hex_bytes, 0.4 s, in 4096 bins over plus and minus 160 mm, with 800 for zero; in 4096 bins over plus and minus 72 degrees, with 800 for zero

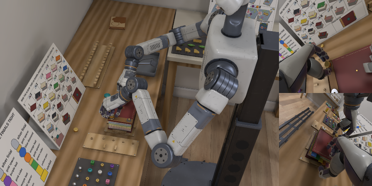R 16 1255 1383, -4 98 -17, -25 -18 -95, 41, tips 15 8 117, 15 86 118, 6 43 74, -10 40 66, -21 39 60. L -56 1234 1244, 0 100 1, 100 0 0, 28, tips 16 -26 124, 24 -69 126, 7 -69 126, -10 -40 66, -22 -39 60. Base. Camera 1325, 4 66 75, 100 -6 0

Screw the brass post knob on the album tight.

80080080080080080092C8008008008008008008008008008008008008008008007FE8027F58067FE6CAD4D7FF7B980380186680180085A801800800800800800800800800800
